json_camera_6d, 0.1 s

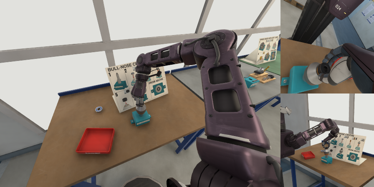R 5 46 492, 0 74 67, -28 64 -71, 24, tips 12 21 104, 20 57 105, 5 58 105, -9 36 47, -18 35 43. Base. Camera 525, 0 -74 -67
{"arm": {"position": [0.005, 0.046, 0.492], "rotation": [0.959, 0.190, -0.208, -0.282, 0.643, -0.712], "gripper": 0.024, "thumb": [0.012, 0.021, 0.104], "index": [0.020, 0.057, 0.105], "middle": [0.005, 0.058, 0.105], "ring": [-0.009, 0.036, 0.047], "little": [-0.018, 0.035, 0.043]}, "base": [0.000, 0.000, 0.000]}

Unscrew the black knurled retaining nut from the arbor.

{"arm": {"position": [0.005, 0.045, 0.491], "rotation": [0.911, 0.278, -0.305, -0.413, 0.610, -0.677], "gripper": 0.026, "thumb": [0.013, 0.019, 0.104], "index": [0.020, 0.059, 0.105], "middle": [0.004, 0.060, 0.105], "ring": [-0.009, 0.035, 0.047], "little": [-0.018, 0.035, 0.043]}, "base": [0.000, 0.000, 0.000]}
